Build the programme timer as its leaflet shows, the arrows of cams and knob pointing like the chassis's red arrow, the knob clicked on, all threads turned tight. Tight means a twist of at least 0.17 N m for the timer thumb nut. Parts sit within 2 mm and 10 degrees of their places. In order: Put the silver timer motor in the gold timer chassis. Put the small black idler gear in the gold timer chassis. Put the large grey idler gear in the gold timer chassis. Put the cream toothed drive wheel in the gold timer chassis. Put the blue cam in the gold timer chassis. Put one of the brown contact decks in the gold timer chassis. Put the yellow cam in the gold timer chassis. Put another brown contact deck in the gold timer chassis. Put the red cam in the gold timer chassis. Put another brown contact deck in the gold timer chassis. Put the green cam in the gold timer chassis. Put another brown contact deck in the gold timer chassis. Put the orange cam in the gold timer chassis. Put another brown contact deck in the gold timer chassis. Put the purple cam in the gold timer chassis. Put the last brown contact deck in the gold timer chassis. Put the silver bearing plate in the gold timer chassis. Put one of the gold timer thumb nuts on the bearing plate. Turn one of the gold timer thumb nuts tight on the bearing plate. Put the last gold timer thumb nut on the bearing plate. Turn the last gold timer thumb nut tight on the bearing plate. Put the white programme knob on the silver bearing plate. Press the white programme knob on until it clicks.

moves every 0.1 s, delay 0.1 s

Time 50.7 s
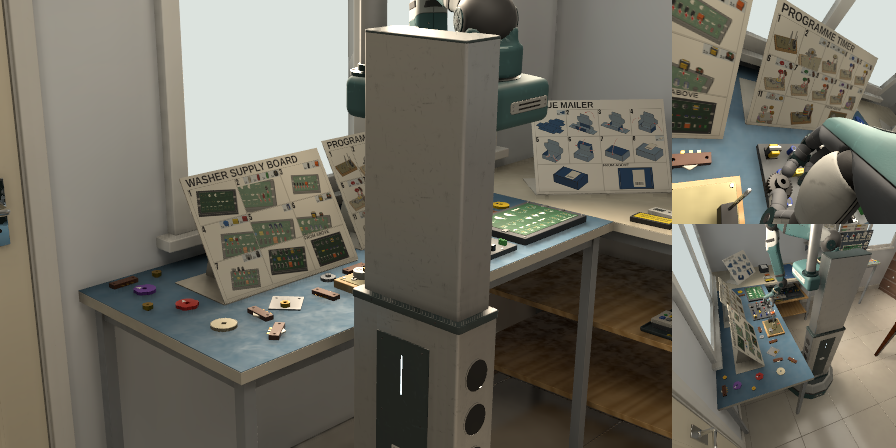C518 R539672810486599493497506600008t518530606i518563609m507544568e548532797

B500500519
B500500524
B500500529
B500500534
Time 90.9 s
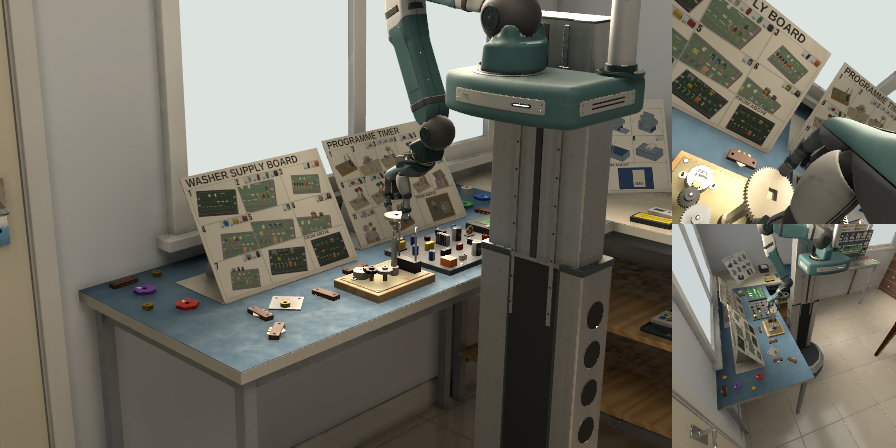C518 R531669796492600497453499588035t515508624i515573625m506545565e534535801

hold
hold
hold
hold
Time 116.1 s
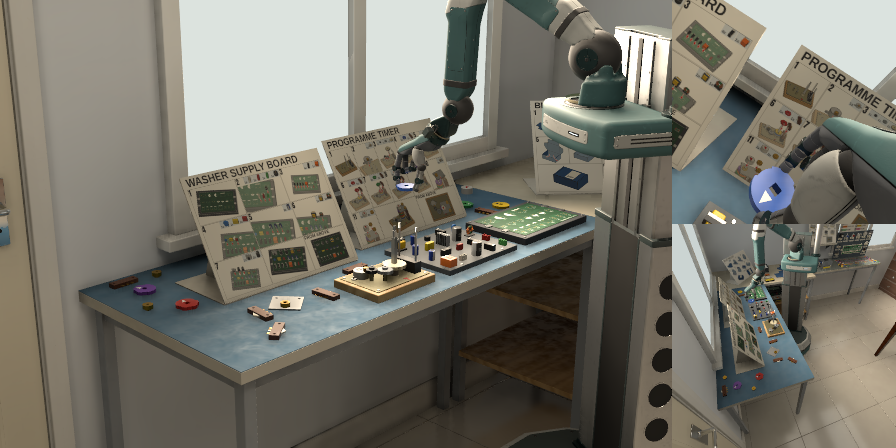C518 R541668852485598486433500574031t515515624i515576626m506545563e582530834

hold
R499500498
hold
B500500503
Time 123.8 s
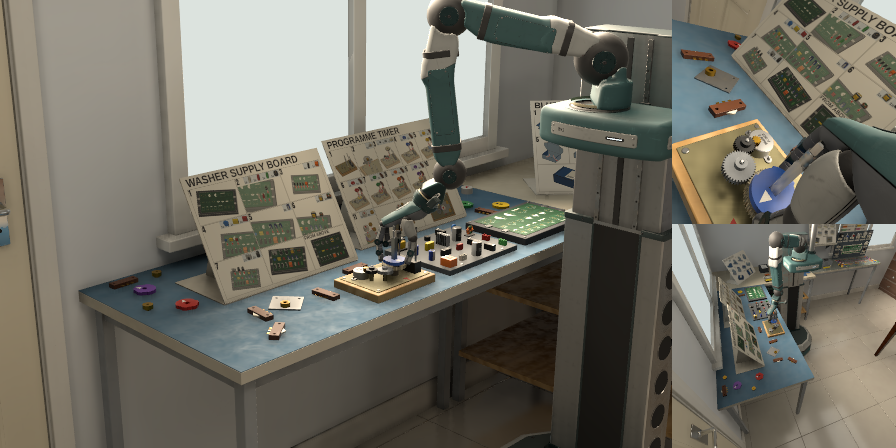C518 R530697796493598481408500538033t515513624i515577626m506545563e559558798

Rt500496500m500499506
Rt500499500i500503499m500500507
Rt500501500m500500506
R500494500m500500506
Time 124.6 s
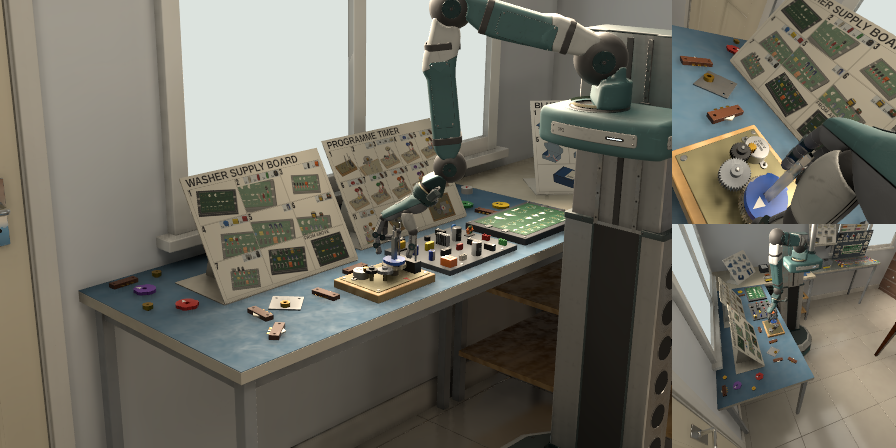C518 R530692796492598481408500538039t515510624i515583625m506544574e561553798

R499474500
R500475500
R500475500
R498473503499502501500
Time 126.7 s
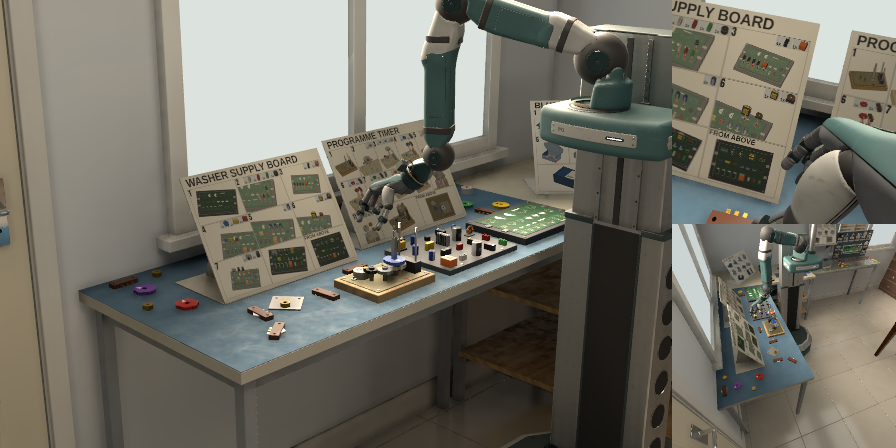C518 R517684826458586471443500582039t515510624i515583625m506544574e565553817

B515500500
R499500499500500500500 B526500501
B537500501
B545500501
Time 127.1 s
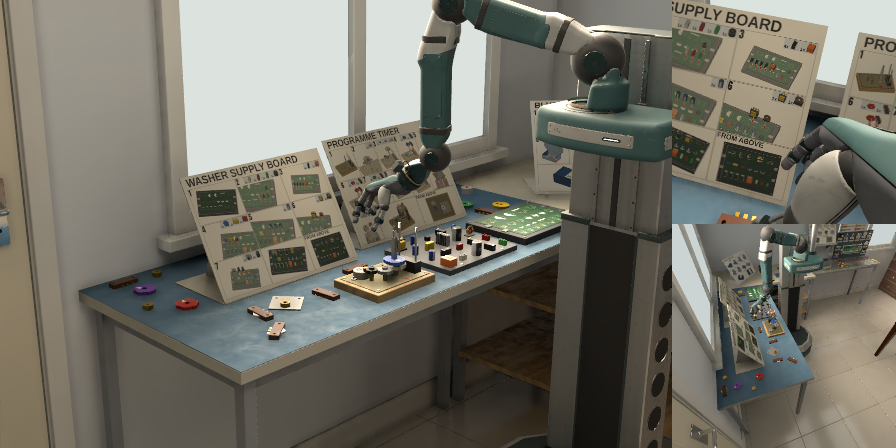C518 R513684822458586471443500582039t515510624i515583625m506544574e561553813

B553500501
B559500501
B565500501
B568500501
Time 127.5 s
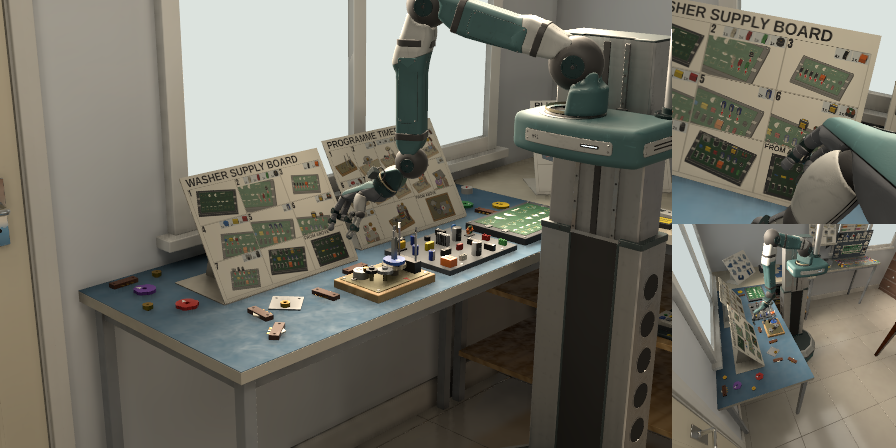C518 R497684807458586471443500582039t515510624i515583625m506544574e545553798

B569500502
B568500502
B565500502
B562500501
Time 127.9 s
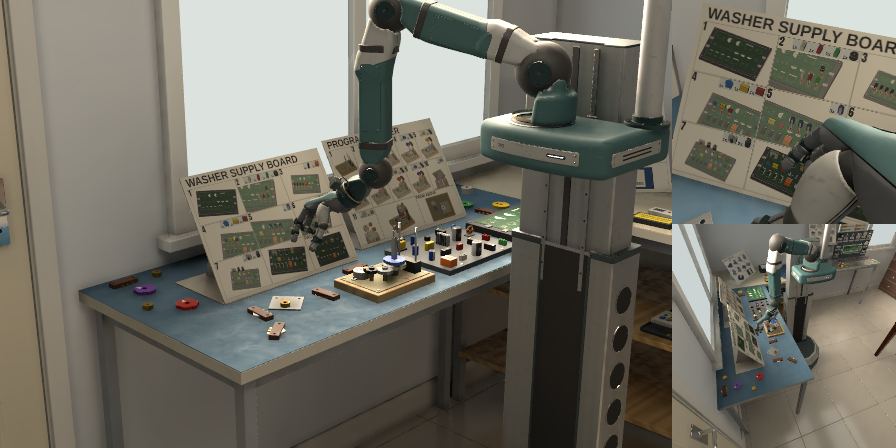C518 R473684784458586471443500582039t515510624i515583625m506544574e519553772

B556500501
B549500501
B540500501
B530500501
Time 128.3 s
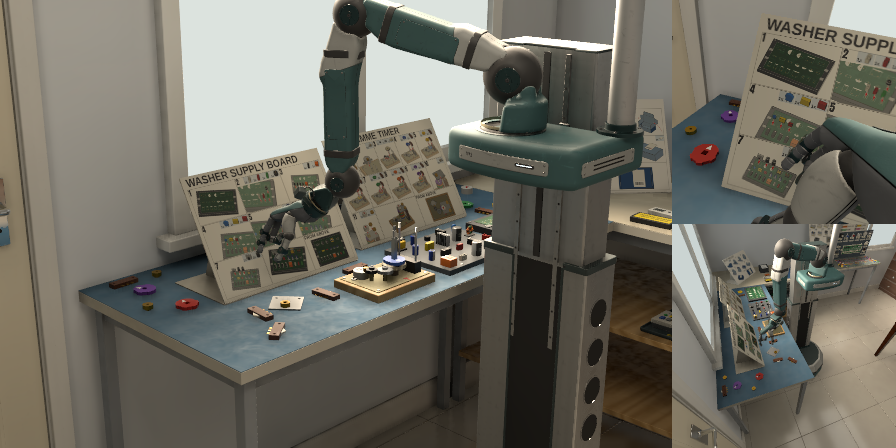C518 R458684769458586471442500582039t515510624i515583625m506544574e506553760

B520500501
B510500500
hold
hold
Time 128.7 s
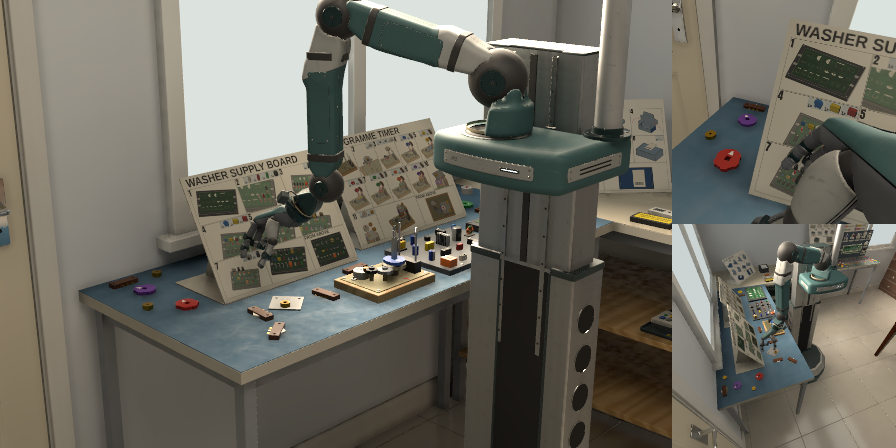C518 R451684762458586471442500582039t515510624i515583625m506544574e499553753

hold
hold
R508504497t500497500i500503500
R518509495t500489500i500511500
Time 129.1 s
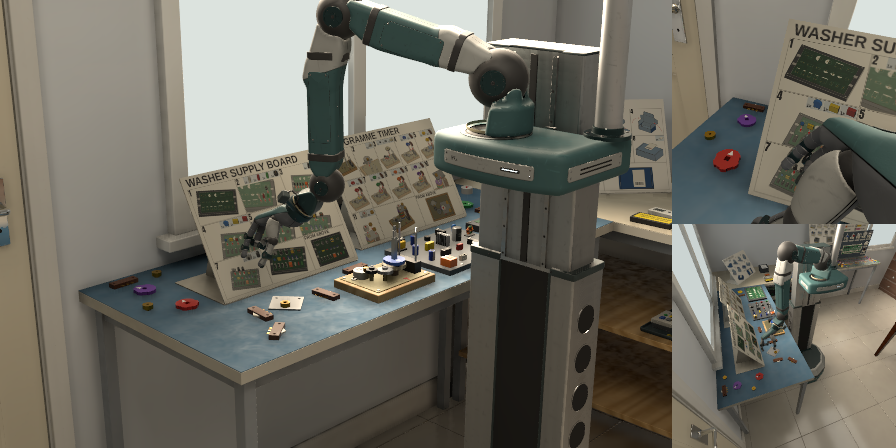C518 R451684763458586470442500582039t515510624i515583625m506544574e499553754

R527514492
R531516490500501500500
R526514491
R519510493
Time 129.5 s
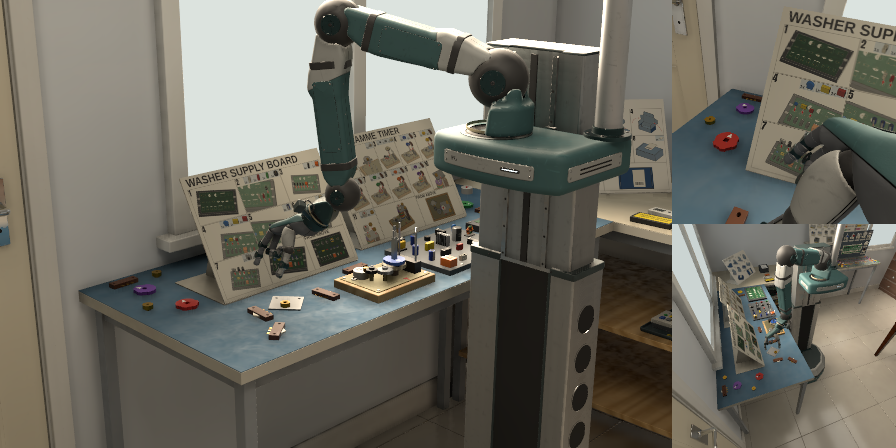C518 R461689760458586471443500582054t515500624i515594625m506544574e498558755

R510506496
hold
R500500500500500500500
hold
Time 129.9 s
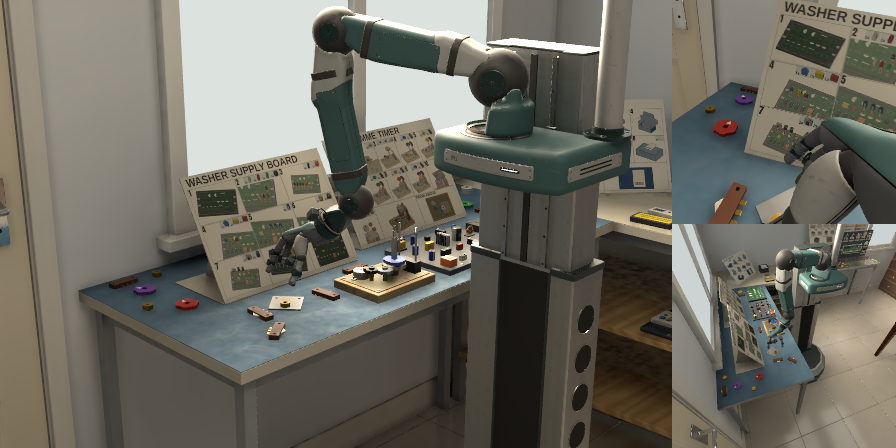C518 R466692758458586471443500582055t515499624i515594625m506544574e497561755

R499501499
R494506494500498500500
R487512489500497500500
R481519484499496501500
R478523481499495501500
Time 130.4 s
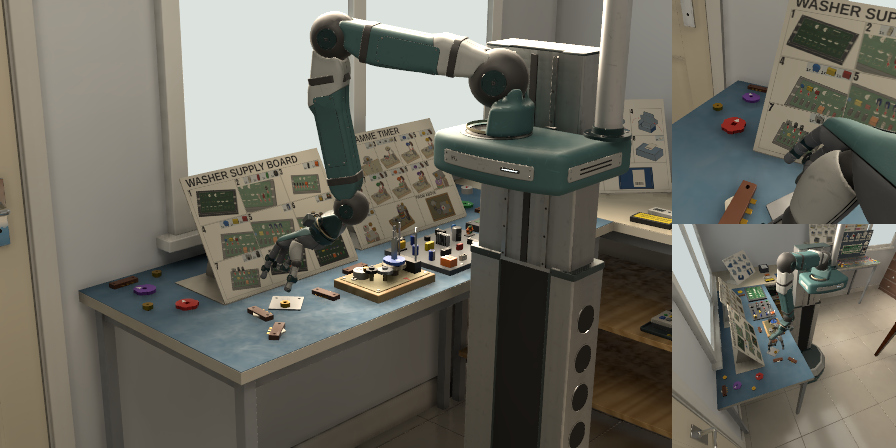C518 R463696755458585469440500580055t515499624i515594625m506544574e496564753

R482524484500495500500
R488523489500497500500
R494520495
R498517498
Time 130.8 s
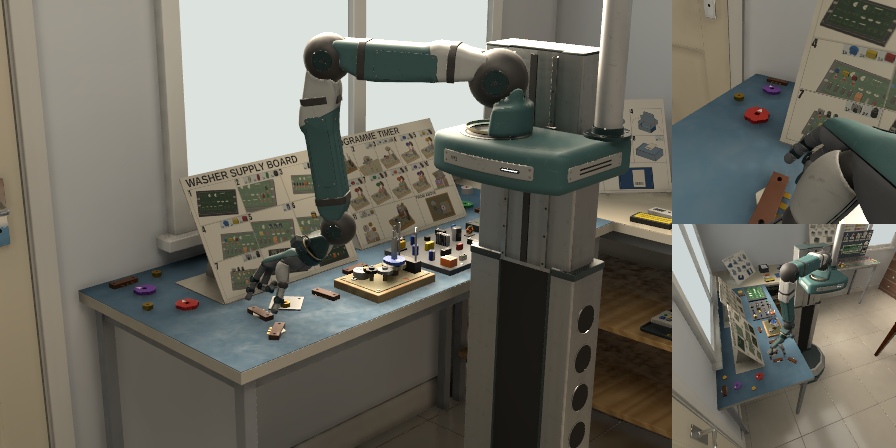C518 R456706749460585466436500577055t515499624i515594625m506544574e493574748

R500510500
R500504500
hold
hold
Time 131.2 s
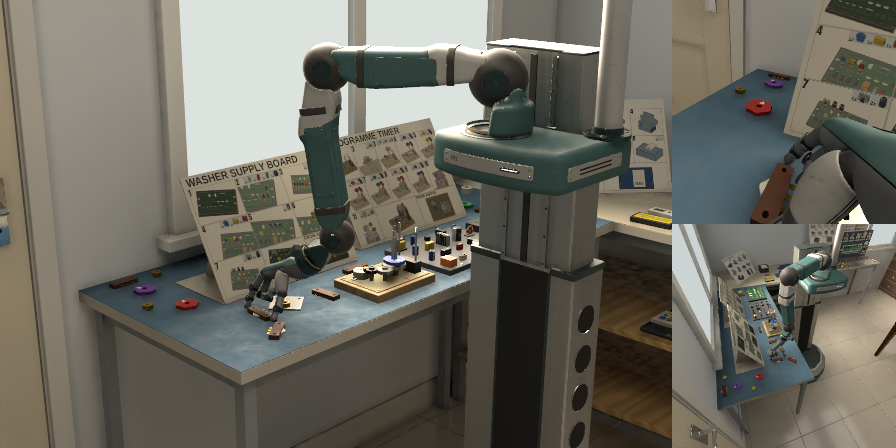C518 R455710748460585466436500577055t515499624i515594625m506544574e493579747

Rt500505500i500493500
hold
Rt500505500i500493500
Rt500505500i500493500
Rt500505500i500494500
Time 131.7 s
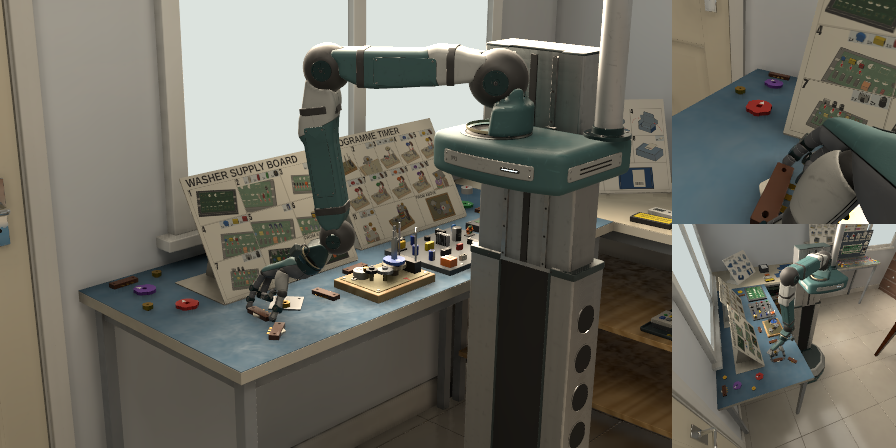C518 R456710748460585466436500577047t515503624i515588625m506544574e493579747

Rt500501500i500498500
Rt500504500i500496500
Rt500508500i501492500m500500497
R500498500t500510500i501490500
R500490500t500511500i501489500m500500497
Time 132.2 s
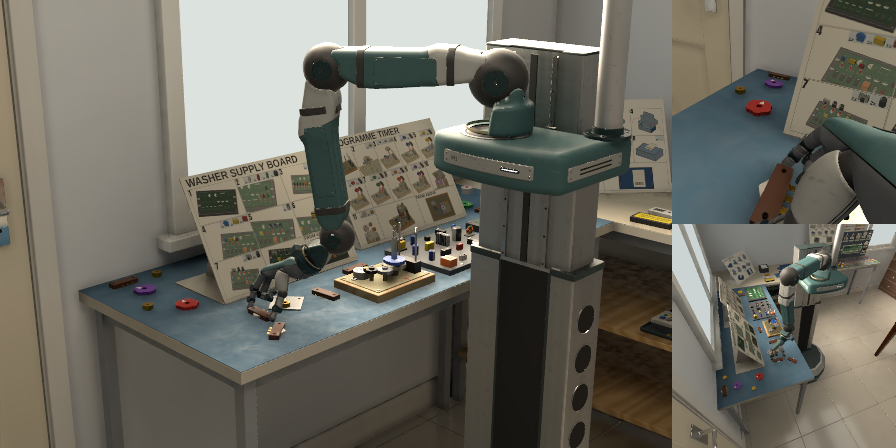C518 R456709748460585466436500577044t515505624i515584625m506544572e493579747

R501480500t501511500m500500497
R503470498500499500500m500500497
R506463494m500500497
R513454488500498500500
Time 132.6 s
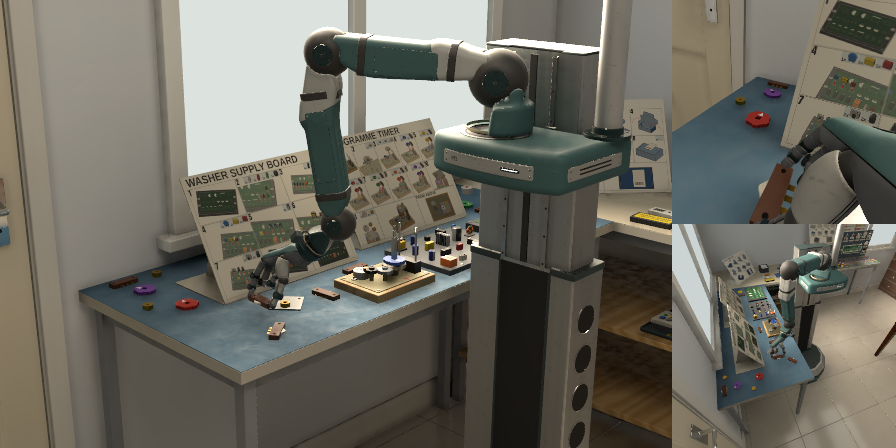C518 R456700748460585466435500576043t515506624i515584625m506544569e493571747

R520447484500497500500m500500497
R524444481500497500500
R524448480500497500500
R519460483500497500500m500501497
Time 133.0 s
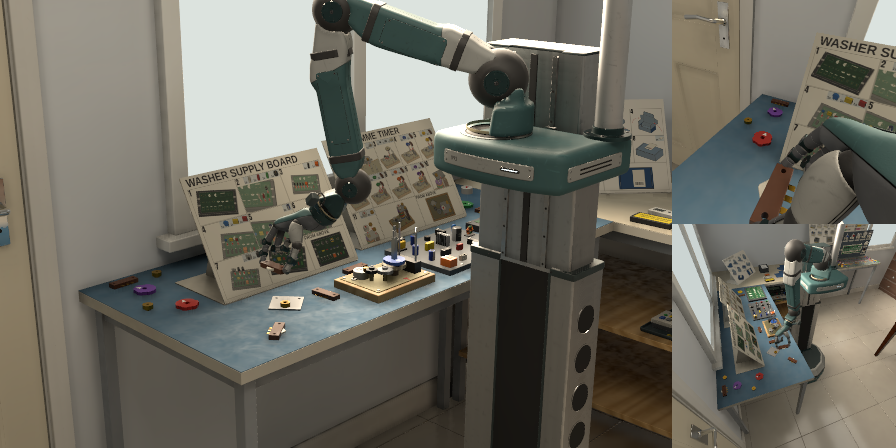C518 R465678742461585465433500574043t515506624i515584625m506544566e498550744

R513473488500498500500
R506487493
hold
R500500498
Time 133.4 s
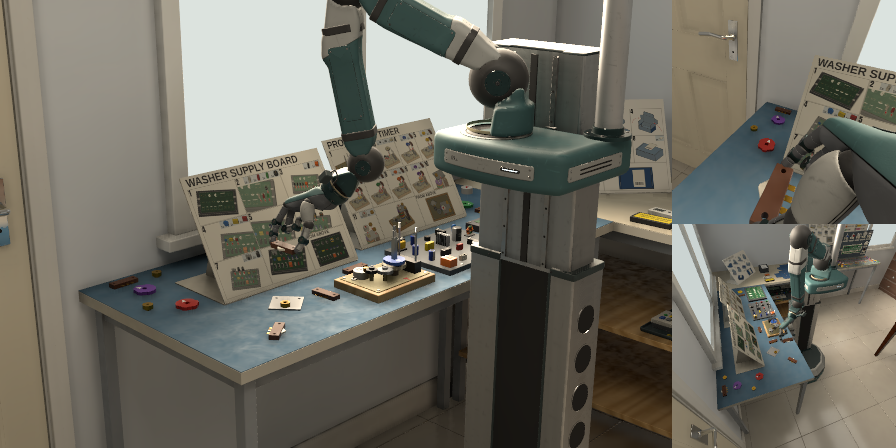C518 R470668738462585464431500572044t515506624i515584625m506545563e503537740

R500500499500500500500
hold
hold
B498500500
B491500500
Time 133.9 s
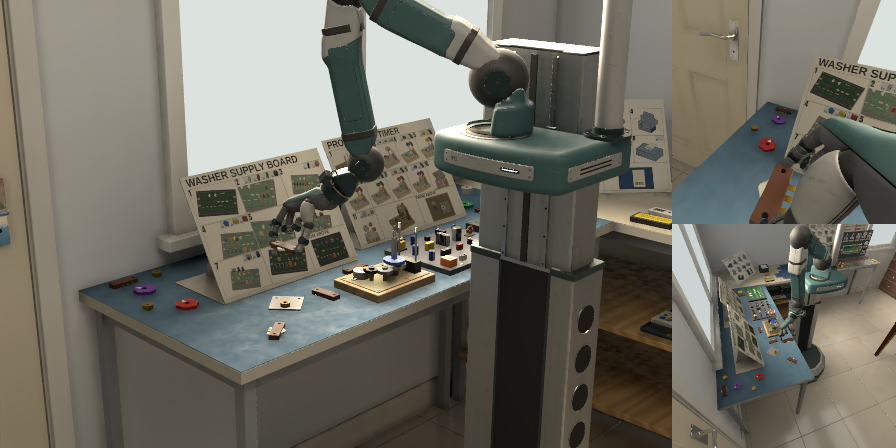C518 R470668738462585464431500572044t515506624i515584625m506545563e503537740

B480500500
B469500500
B460500500
B452500500
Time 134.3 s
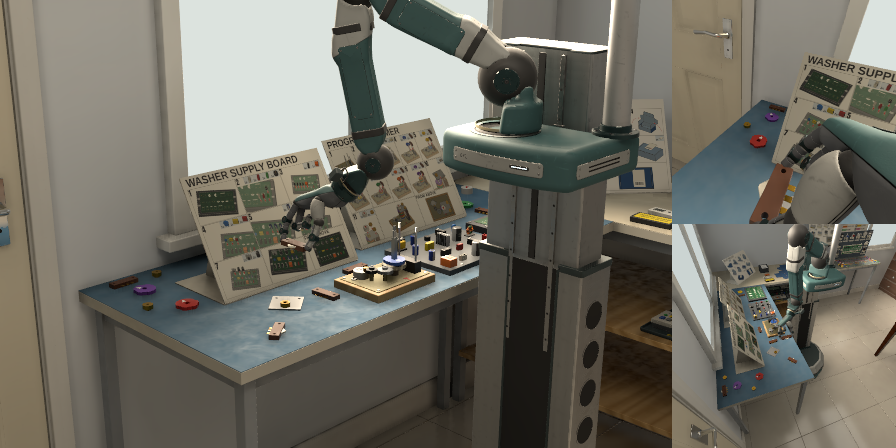C518 R477668744462585464431500572044t515506624i515584625m506545563e509537745

B444500500
B438500500
B435500500
B432500500
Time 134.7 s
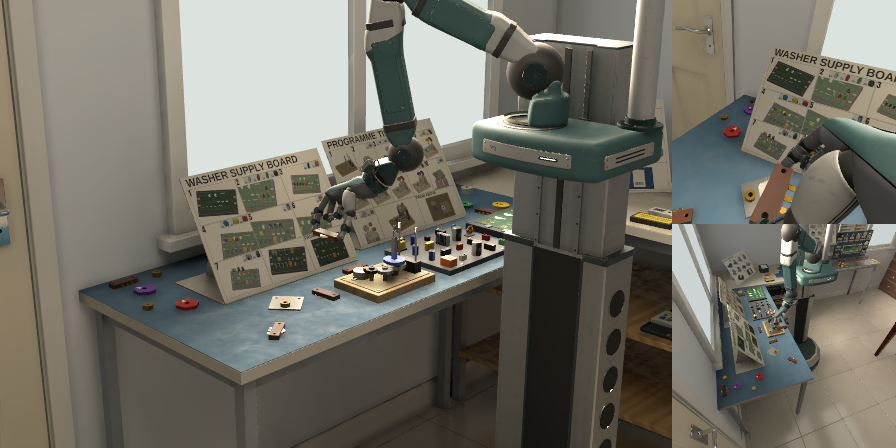C518 R495668761462585464431500572044t515506624i515584625m506545563e525537761

B431500499
B431500499
B434500500
B438500500
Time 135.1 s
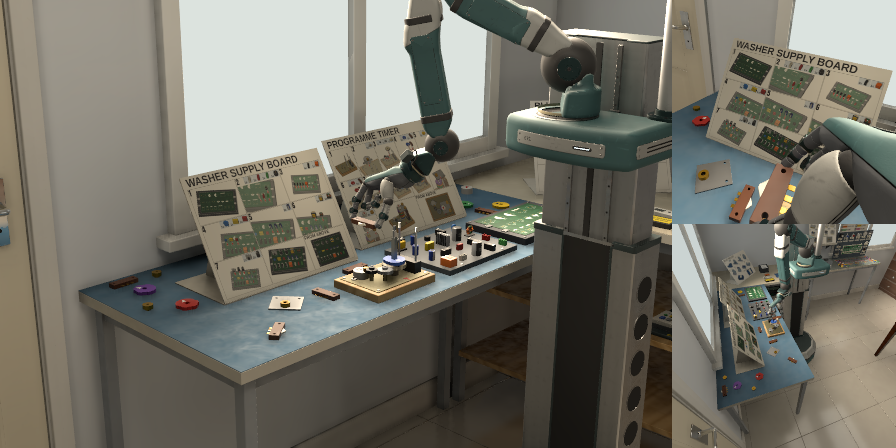C518 R516668781462585464431500572044t515506624i515584625m506545563e546537781

B445500500
B451500500
B460500500
B469500500
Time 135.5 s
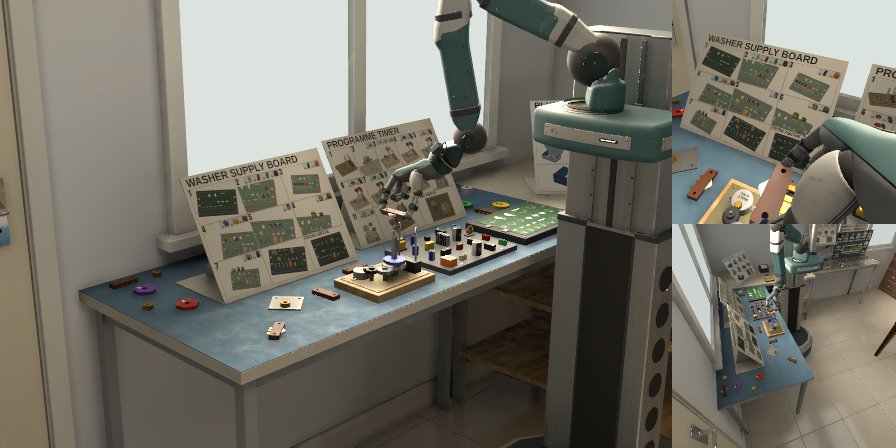C518 R532668797462585463431500572044t515506624i515584625m506545563e564537798

B480500500
B490500500
hold
hold
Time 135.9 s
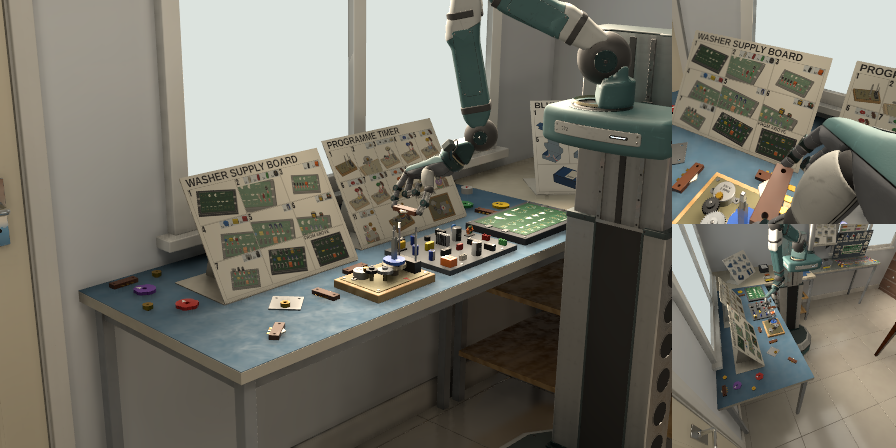C518 R538668802462585463431500572044t515506624i515584625m506545563e571537804

hold
hold
R502507502
R502515504501500499500
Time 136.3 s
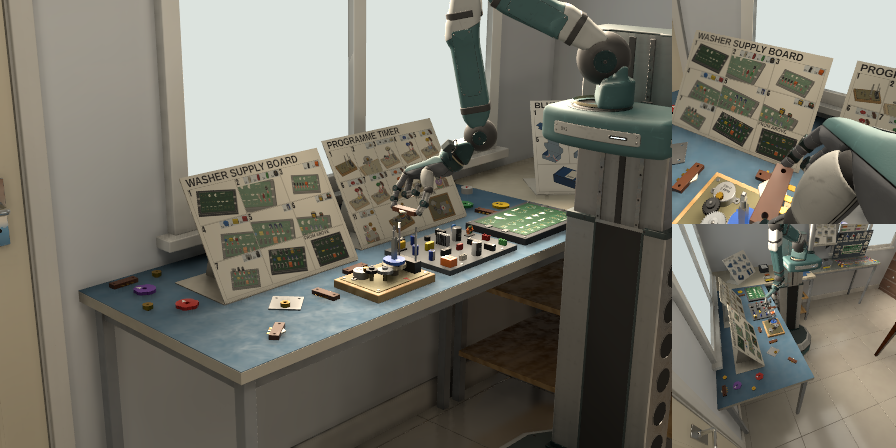C518 R538668802462585464431500572044t515506624i515584625m506545563e570537804

R502517504502500499500
R502514504
R502508502501500500500
hold
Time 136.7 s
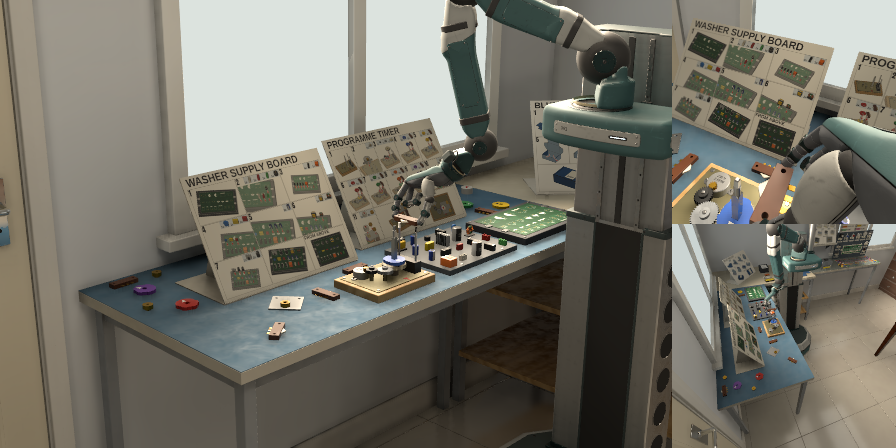C518 R539675804463586465431499572044t515506624i515584625m506545563e567544806

hold
hold
R500502500
R500504500500500499500
R500505500
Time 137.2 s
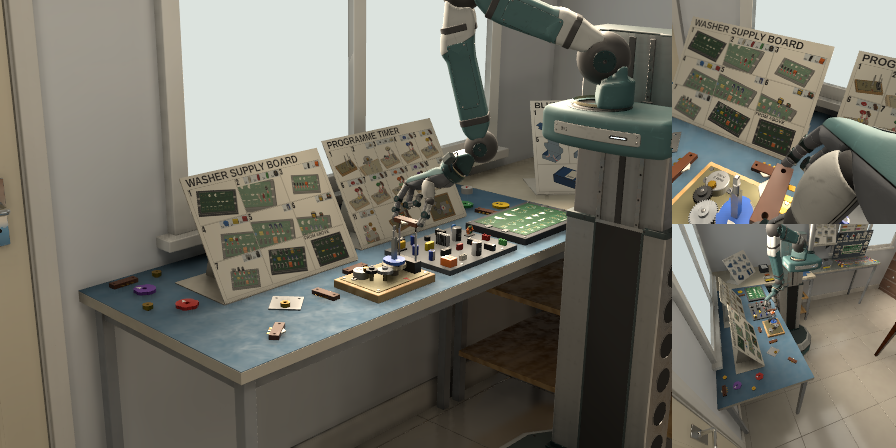C518 R539675804463586465431499572044t515506624i515584625m506545563e567545806

R500504500
R500503500
R500501500
hold
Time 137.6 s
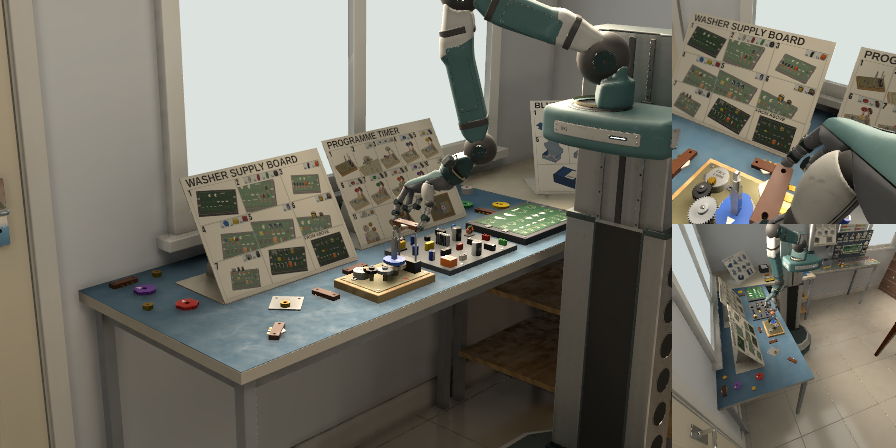C518 R539677804463586465431500572044t515506624i515584625m506545563e566546807

hold
R500503500
R500508500
R500516500501500501500
R500522500
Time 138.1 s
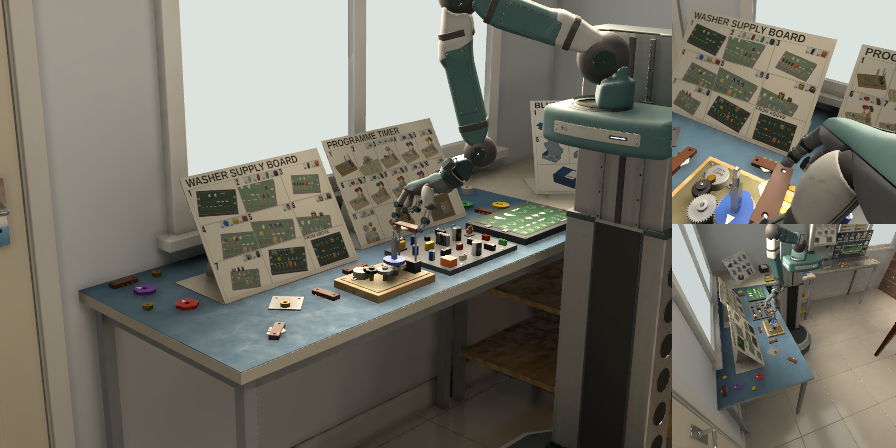C518 R539679804463586465431500572044t515506624i515584625m506545563e566548807

R500525500500500500500
R500525500
R500525500
R500523500
